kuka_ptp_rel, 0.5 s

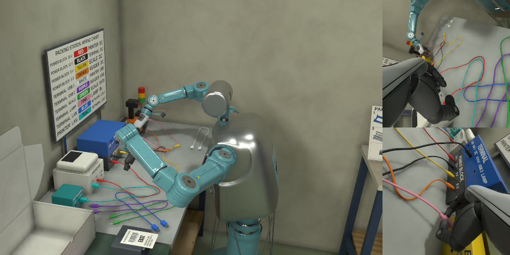R joints 131 48 -124 82 -49 45 126, 646 -259 44, 16 -7 -99, 40 92 0, 1, tips 18 35 106, 19 56 108, 6 45 62. L joints 125 76 -78 101 126 -87 -61, 484 331 197, 27 0 -96, 0 100 0, 12, tips 18 -28 106, 18 -66 107, 7 -43 74. Torso joints 141. Base. Camera -11 1639 974, 17 -90 -40, -98 -20 4

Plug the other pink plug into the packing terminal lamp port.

R: PTP_REL {A1 1.34, A2 -8.53, A3 9.23, A4 -10.36, A5 7.80, A6 17.66, A7 -10.43}
R: GRIP(0.0)
L: PTP_REL {A1 -0.01, A2 -0.05, A3 -0.01, A4 -0.04, A5 -0.02, A6 0.01, A7 0.00}
L: GRIP(11.9)
